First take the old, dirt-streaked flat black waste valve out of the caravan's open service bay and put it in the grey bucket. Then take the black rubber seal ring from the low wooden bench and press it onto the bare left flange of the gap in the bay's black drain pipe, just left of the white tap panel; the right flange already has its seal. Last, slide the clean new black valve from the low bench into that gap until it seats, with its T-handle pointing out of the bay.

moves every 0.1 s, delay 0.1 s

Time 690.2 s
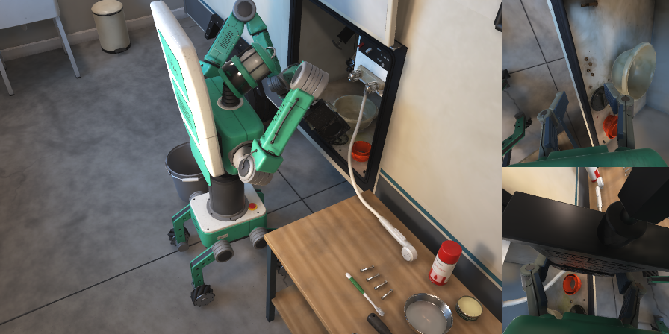C543 R572788620563560450425562479097e547713574 L557835704550583526573444538059e492726731

R499498500500500499500 B504511530
B507517545
B509521557
B509525567
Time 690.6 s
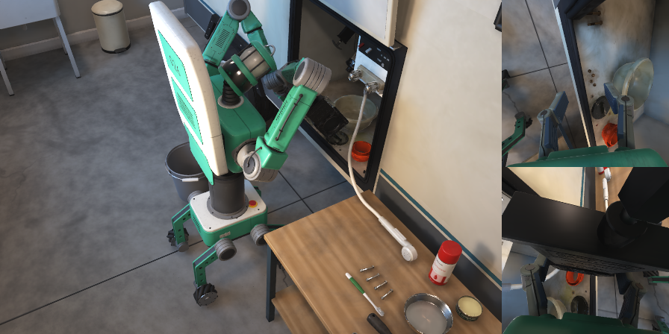C543 R571788634568560457427563472097e551713590 L547835717547582531569443545059e478726739

B510526573
B510526574
B510524570
B509522563
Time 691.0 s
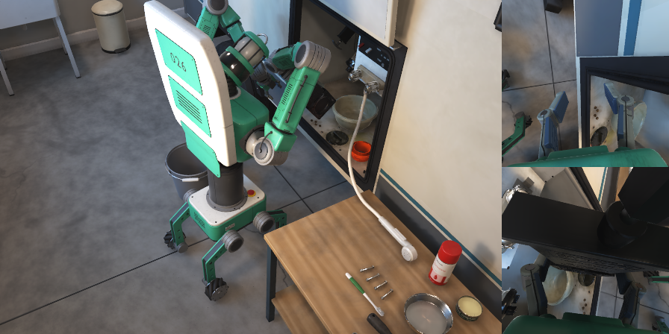C543 R562788671576559474436563456097e553713619 L520835746539583541557444560059e451726750

B507518552
B505514538
B503508523
hold
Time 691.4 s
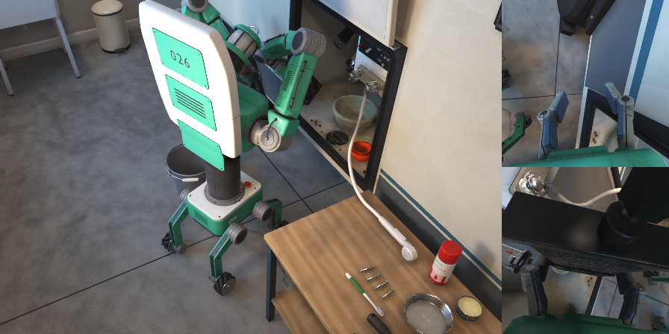C543 R555788687579559482441563449097e552712635 L504835757534583545550444566059e435726753

hold
hold
hold
hold
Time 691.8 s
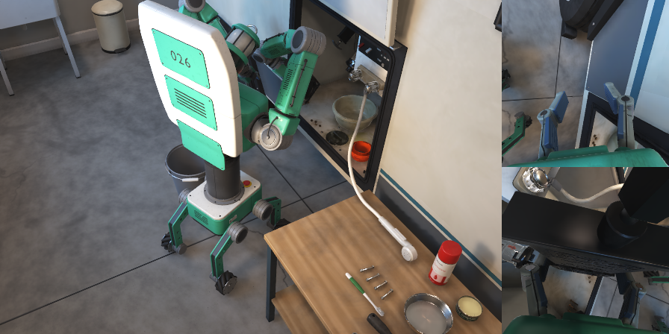C543 R555788687579560483441563449097e552712635 L504835756534583545549444566059e436726752

hold
hold
hold
hold
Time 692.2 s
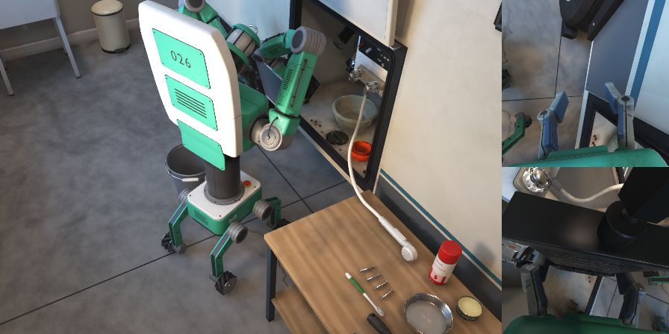C543 R555788687579559483442563449097e552713635 L504835757534583545549444566059e435726753

R507488503505502494500
R514479507509504487500
R517474508511505484500
R517474508511504484500e486496500
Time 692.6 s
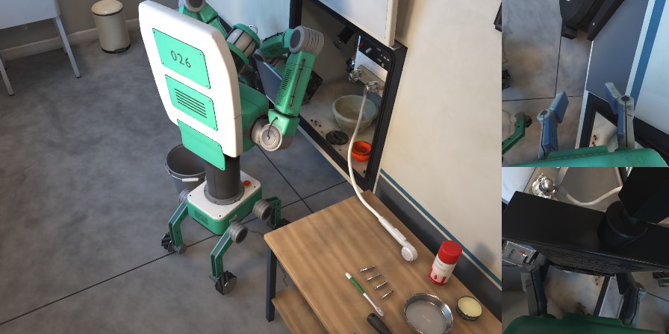C543 R559783690584551484447573456097e547710634 L504835757534583545549444566059e435726753

R517473509511504485500e488497501
R517473509511504485500e487498503
R517474509511504484500e486499504
R518474508511505484500e487500506
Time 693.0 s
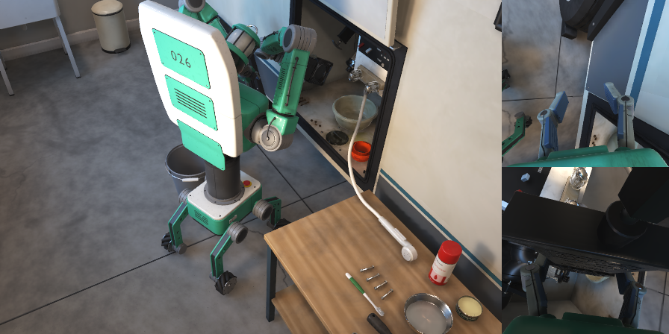C543 R566773694593534485463588472097e542709635 L504835757534583545549444566059e435726753

R521476509511505484500e489502508
R525477510510505485500e492504510
R530480511509505485500e496507514
R534482512509506485500e500510517
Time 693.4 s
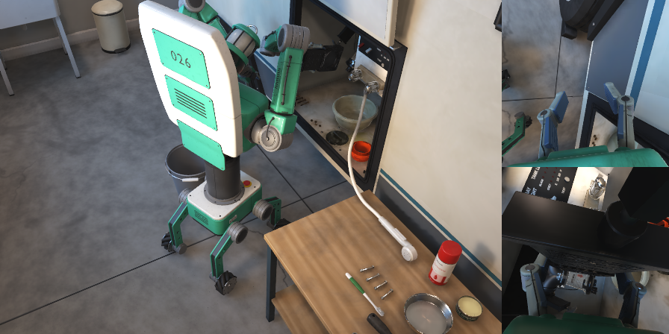C543 R577763699597513481485598490097e538710638 L504835757534583545549444566059e435726753

R537486513508506487500e504512519
R537489513506504490500e508513518
R534493512504502493500e511512515
R532496511e513512512
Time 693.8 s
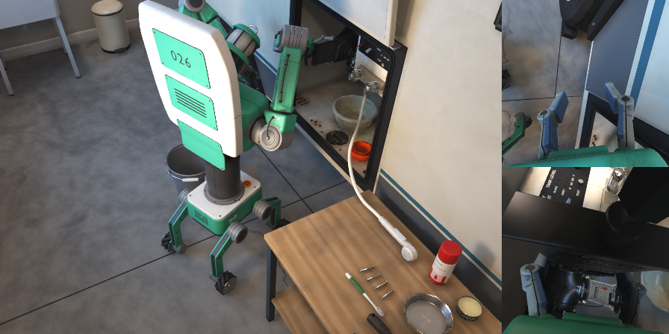C543 R592758705597501475499600500097e541715645 L504835757534583545549444566059e435726753

R530498511e514511510
R528498510500500500500e514511509
R518499505
R507499501
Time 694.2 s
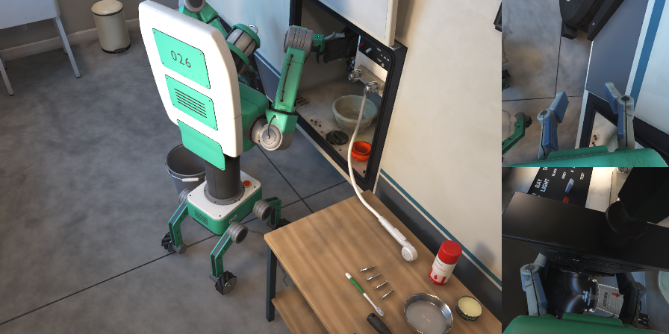C543 R603758709597500474500600500097e546719648 L504835757534583545549444566059e435726752

hold
hold
R504499498
R508498497
